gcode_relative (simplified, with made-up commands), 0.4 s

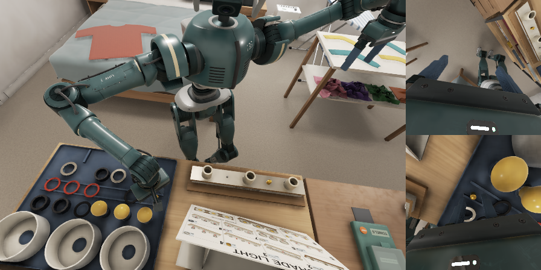R 351 -404 46, 0 0 -100, 20 -98 0, 36. L 351 332 401, 0 0 -100, 0 -100 0, 110. Base. Camera 609 -397 736, -50 31 -81, 45 89 7

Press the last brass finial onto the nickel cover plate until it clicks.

T1 G91 G1 X0.3 Y0.2 Z-15.9
